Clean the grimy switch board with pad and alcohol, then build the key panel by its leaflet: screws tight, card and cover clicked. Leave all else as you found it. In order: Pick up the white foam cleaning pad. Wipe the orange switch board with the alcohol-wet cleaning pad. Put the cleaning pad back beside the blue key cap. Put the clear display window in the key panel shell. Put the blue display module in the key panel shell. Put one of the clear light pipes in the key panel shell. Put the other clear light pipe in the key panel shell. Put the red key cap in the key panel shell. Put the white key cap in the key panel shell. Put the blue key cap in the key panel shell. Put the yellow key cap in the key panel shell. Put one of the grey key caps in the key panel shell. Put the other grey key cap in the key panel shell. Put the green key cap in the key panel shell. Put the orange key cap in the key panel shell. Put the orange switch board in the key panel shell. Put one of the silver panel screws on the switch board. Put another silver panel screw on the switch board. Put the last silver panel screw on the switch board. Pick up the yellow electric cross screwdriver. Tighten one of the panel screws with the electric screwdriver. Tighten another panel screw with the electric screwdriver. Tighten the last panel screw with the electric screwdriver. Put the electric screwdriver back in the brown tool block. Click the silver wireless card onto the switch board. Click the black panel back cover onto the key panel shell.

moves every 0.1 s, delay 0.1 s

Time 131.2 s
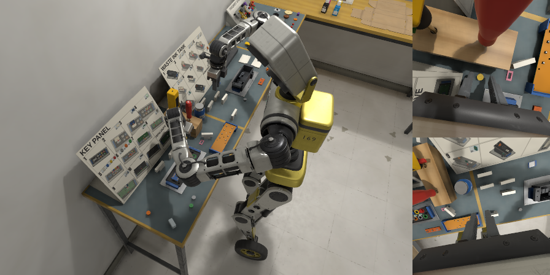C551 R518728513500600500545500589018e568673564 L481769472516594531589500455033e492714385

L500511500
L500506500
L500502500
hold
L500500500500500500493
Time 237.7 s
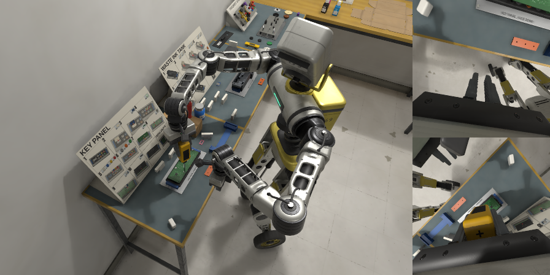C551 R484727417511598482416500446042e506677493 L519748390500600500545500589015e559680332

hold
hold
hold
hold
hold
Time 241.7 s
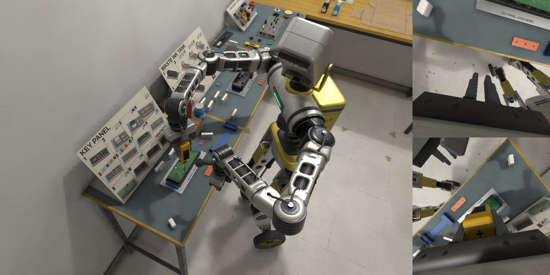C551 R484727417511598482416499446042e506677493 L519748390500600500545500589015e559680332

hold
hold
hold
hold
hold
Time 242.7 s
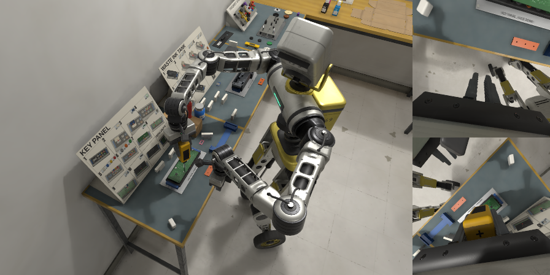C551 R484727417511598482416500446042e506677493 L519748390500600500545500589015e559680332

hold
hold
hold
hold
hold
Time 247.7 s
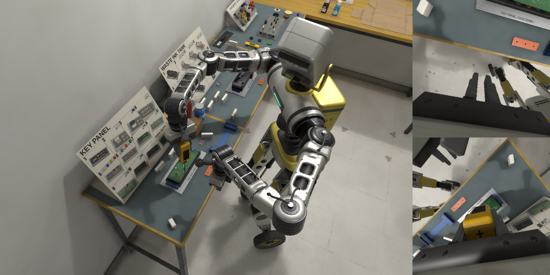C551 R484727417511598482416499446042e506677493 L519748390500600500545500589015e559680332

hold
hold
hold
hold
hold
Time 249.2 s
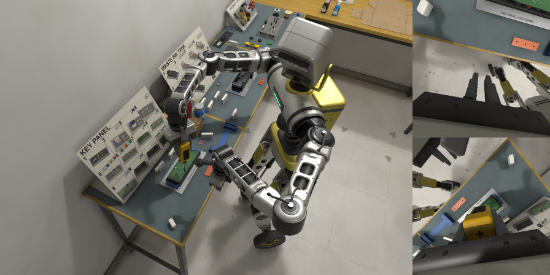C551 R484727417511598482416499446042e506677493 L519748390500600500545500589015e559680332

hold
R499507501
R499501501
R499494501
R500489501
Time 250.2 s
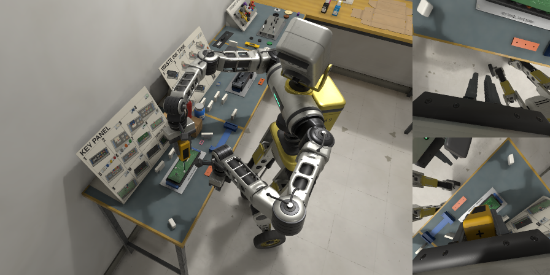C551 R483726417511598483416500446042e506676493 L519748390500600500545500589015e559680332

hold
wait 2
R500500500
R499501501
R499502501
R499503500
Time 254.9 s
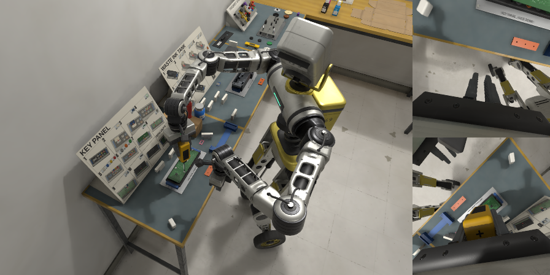C551 R483728417511598483416500445042e506677492 L519748390500600500545500589015e559680332

hold
hold
hold
hold
R499512500
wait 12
R499513500
hold
hold
R499512499500501500500
R499510499500503500500
hold
hold
hold
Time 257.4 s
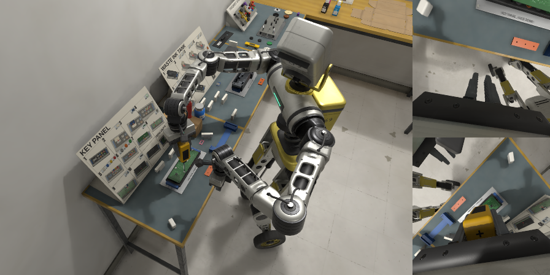C551 R483728417511598483415500447042e506677492 L519748390500600500545500589015e559680332

R499510500500502500500
R499510500500503500500
hold
R499510500500502500500
hold
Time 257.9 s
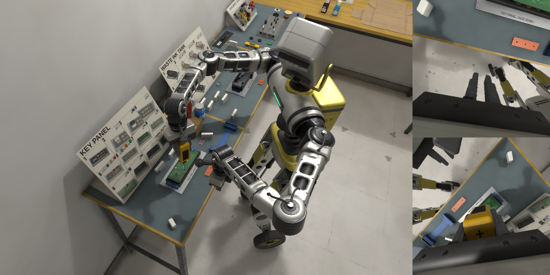C551 R483728417510598483414500449042e506677493 L519748390500600500545500589015e559680332

hold
R499510500500501500500
R499510500500502500500
R499510500500502500500
R499510500500502500500
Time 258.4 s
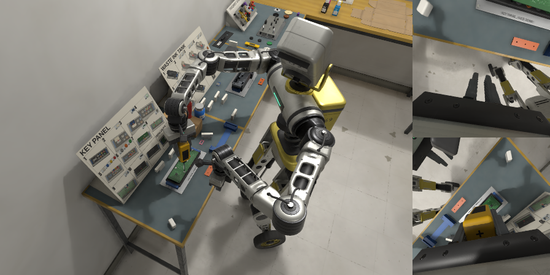C551 R483728417510598483413500451042e506677493 L519748390500600500545500589015e559680332

hold
hold
R499506500
R499501500
R500491500
R501482503
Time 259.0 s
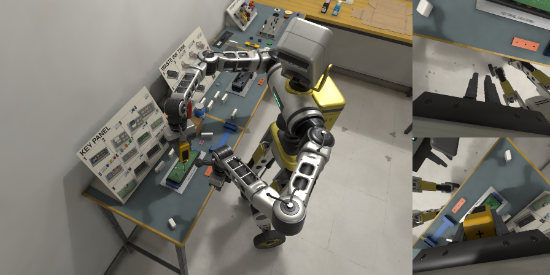C551 R483728417510598483412501452042e506677493 L519748390500600500545500589015e559680332

R504479515
R508485529500498500500
R512492542499496500500
R514497548500495499500
R514499545500496499500
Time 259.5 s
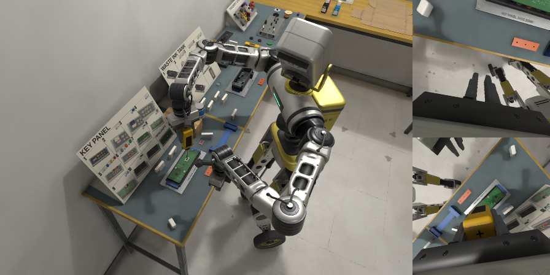C551 R487721431510598482414499449042e505673506 L519748390500600500545500589015e559680332

R511499537500497499500
R508499525500498500500
R505500515
R502500507501499500500
hold
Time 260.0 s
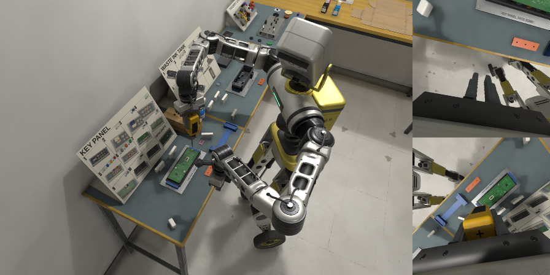C551 R492720446511598482416499446042e507674524 L519748390500600500545500589015e559680332

R500499500
hold
hold
hold
R500505499
R500511499
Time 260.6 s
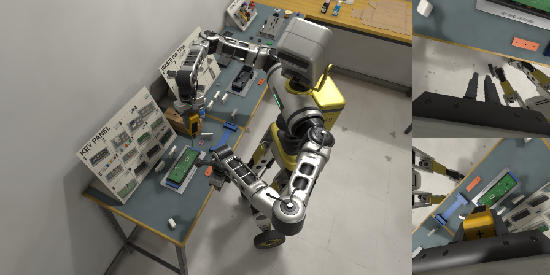C551 R492721446511598483416500445042e507673524 L519748390500600500545500589015e559680332

R500514500
R500512501
R500508500
R500505500
hold
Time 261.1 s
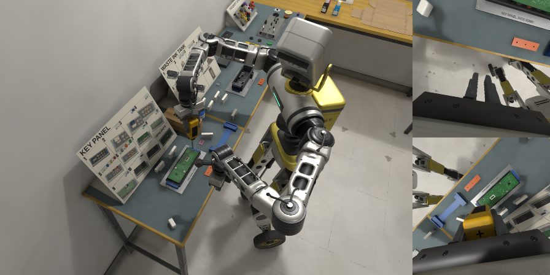C551 R492727446511598483416500445042e507677524 L519748390500600500545500589015e559680332

R500501500
hold
hold
R500504500
R500507500
R500508500
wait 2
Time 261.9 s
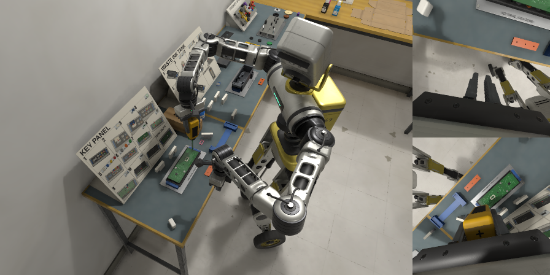C551 R492727446511598483416500445042e507677524 L519748390500600500545500589015e559680332

R500509500
hold
hold
hold
hold
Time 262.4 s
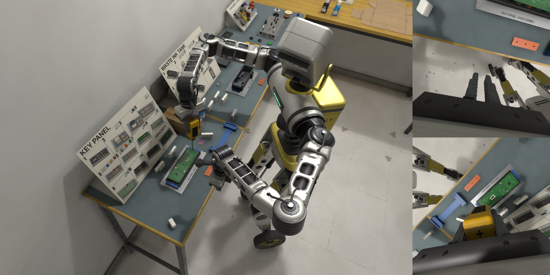C551 R492727446511598483416500445042e507677524 L519748390500600500545500589015e559680332

hold
hold
R500508500
R500508500
R500508500
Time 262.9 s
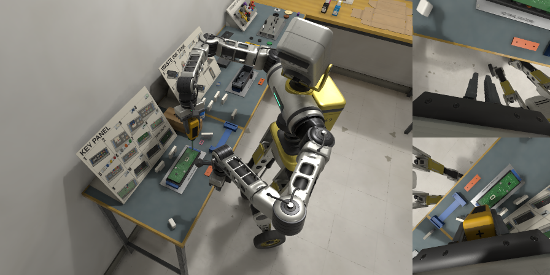C551 R492728446511598483416500445042e507677524 L519748390500600500545500589015e559680332

hold
hold
R500508500
hold
hold
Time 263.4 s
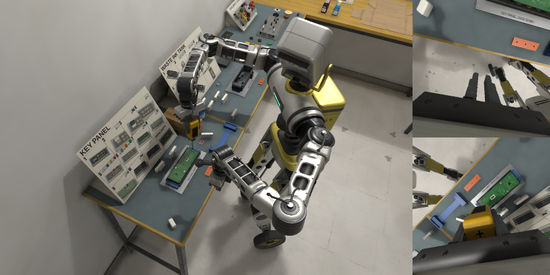C551 R492728446511598483416500445042e507677524 L519748390500600500545500589015e559680332

hold
hold
R500508500
hold
hold
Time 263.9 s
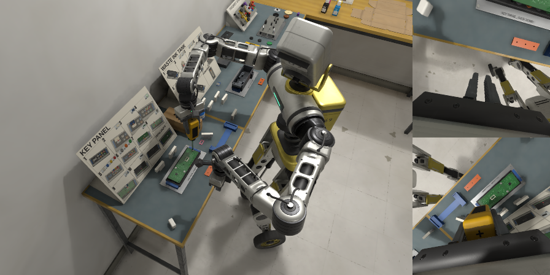C551 R492728446511598484417500444042e507677524 L519748390500600500545500589015e559680332

hold
hold
hold
hold
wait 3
R499508500499502499500
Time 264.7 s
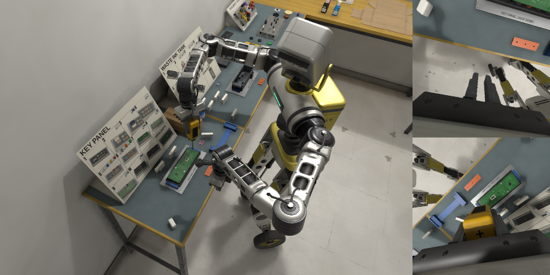C551 R492728446511598484417500444042e507677524 L519748390500600500545500589015e559680332

hold
R500509500
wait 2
R500506500500501499500
R500504500500500499500
R500502500499499499500
R500500500
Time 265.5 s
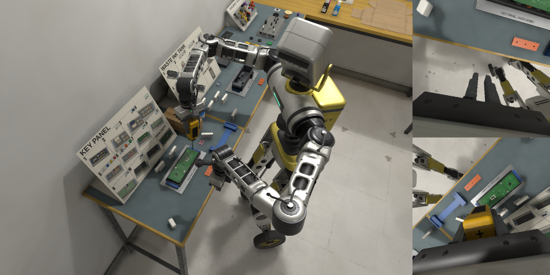C551 R492728446511598484417500444042e507677524 L519748390500600500545500589015e559680332

R500500500500499500500
R501499500
R501493500
R500486498
R497479490
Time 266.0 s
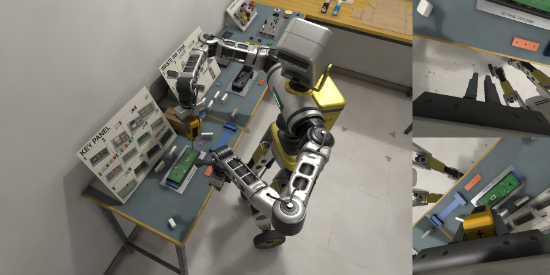C551 R492727446512598484418500443042e507676524 L519748390500600500545500589015e559680332

R494481479500501500500
R489488463
R486495451499501500500
R487498451
R489499459500502501500
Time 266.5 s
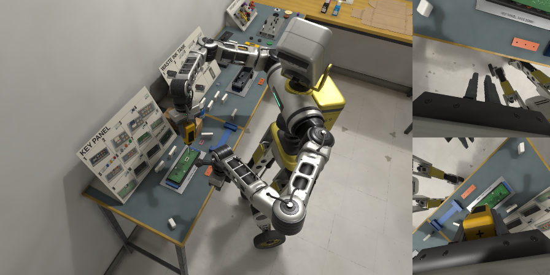C551 R487720431512598483417501444042e505674508 L519748390500600500545500589015e559680332

R492499472
R494499484
R497499493
hold
hold
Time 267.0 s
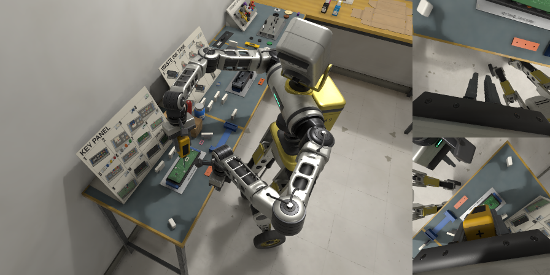C551 R483720417511598483416500445042e506673492 L519748390500600500545500589015e559680332

hold
hold
R499507500
R499514499
R500515499
R500513500
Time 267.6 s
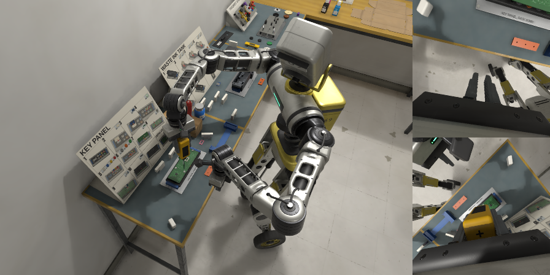C551 R483723417511598483416500445042e506675492 L519748390500600500545500589015e559680332

R500510501
R500506501
R500503500
hold
hold
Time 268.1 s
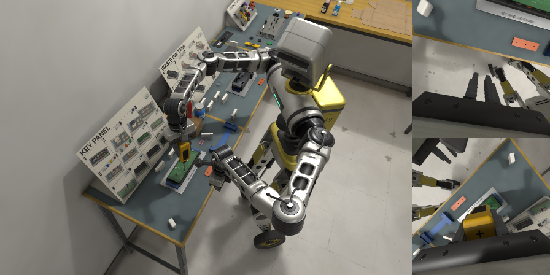C551 R483728417511598483416500445042e506677493 L519748390500600500545500589015e559680332

hold
R500504500
R500507500
R500508500
hold
hold
hold
R499509500
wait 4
R499509500500502500500
R499508500500503500500
hold
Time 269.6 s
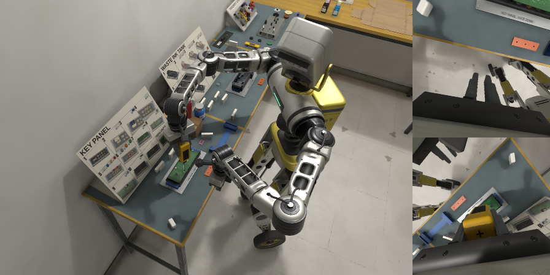C551 R483728417511598483416500445042e506678493 L519748390500600500545500589015e559680332

hold
hold
hold
R499509499
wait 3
R499507500500501500500
R499505500500500500500
R499503500500499500500
R499501500500498500500
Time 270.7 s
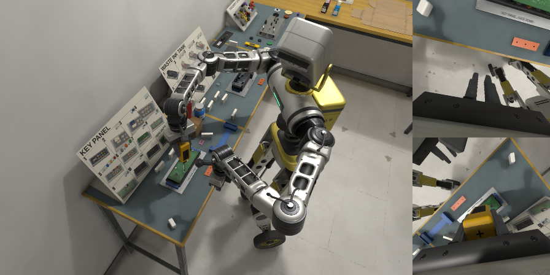C551 R483728417511598483417500445042e506678493 L519748390500600500545500589015e559680332

R500501500
R500500500
R500493500
R498484502
R493473511500498500500
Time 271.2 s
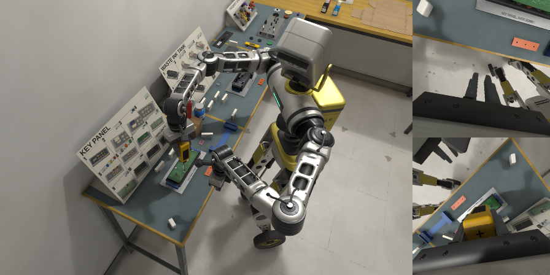C551 R483725418512598483417500444042e506676492 L519748390500600500545500589015e559680332

R486468523500495500500
R478468536500492500500
R473469545500491500500
R471469548500490500500
R472470549500490500500
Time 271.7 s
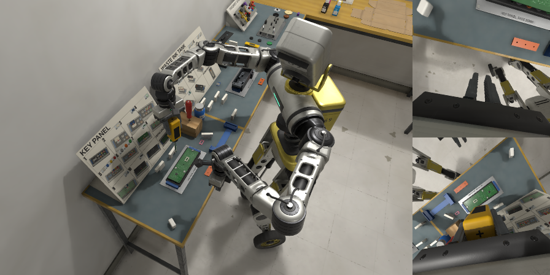C551 R473710435514598485425500434042e506670500 L519748390500600500545500589015e559680332

R477478550500490500500
R483486552500490500500
R492497555500490500500
R501507557500490500500
R507515558500490500500
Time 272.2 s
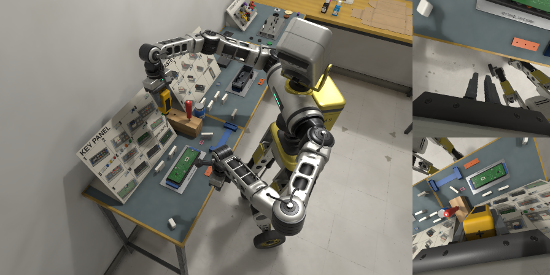C551 R464704467516598488441500420042e507668520 L519748390500600500545500589015e559680332

R509519558500490500500
R510519553500491499500
R509515546500493499500
R506510532501495500500
R503506519501497500500
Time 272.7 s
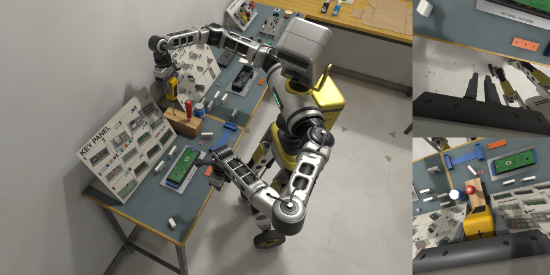C551 R469713493518598490453499412042e514674542 L519748390500600500545500589015e559680332

R502502508
hold
R500499500
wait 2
R499504500500499500500
R499509501
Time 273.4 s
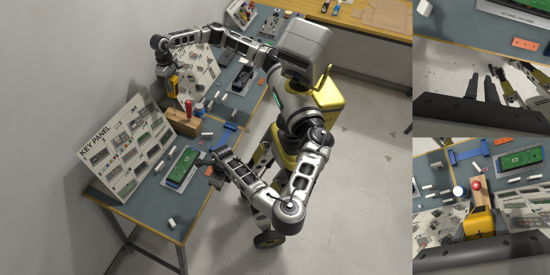C551 R469714495518598491454500411042e515675543 L519748390500600500545500589015e559680332

R499512501
R499511501
R500510500
R501511500
R500517500
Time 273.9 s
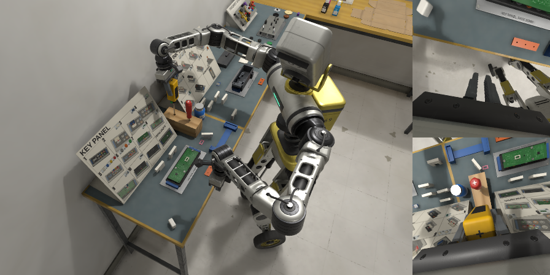C551 R469721495519598491455500411042e515678544 L519748390500600500545500589015e559680332

R500523500
R500527500e502507503
R501525500
R500518500
R500510500
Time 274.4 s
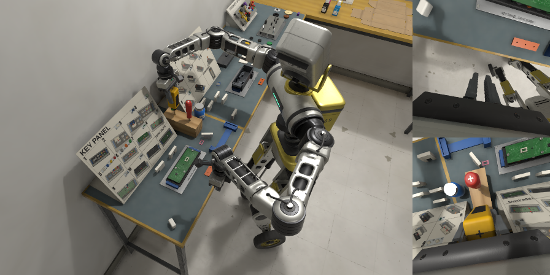C551 R469733495518598491455500411042e515682545 L519748390500600500545500589015e559681332

R500504500
hold
hold
R501502500500500500516
hold
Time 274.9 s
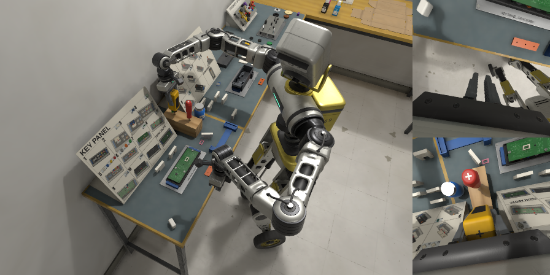C551 R469735495518598491455500411057e515683545 L519748390500600500545500589015e559681332

R500501500
hold
R500498499
R500492500
R500483500
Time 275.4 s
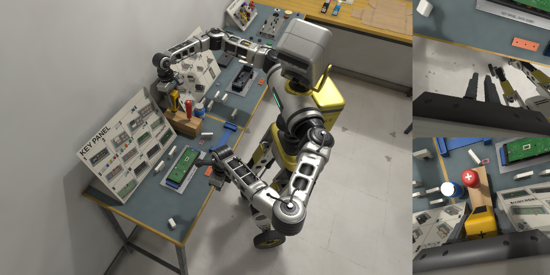C551 R469735495518598491455500411058e515683545 L519748390500600500545500589015e559681332

R500472500
R501464500
R502462502500499500500
R506466505499495501488
R516477512498483502500
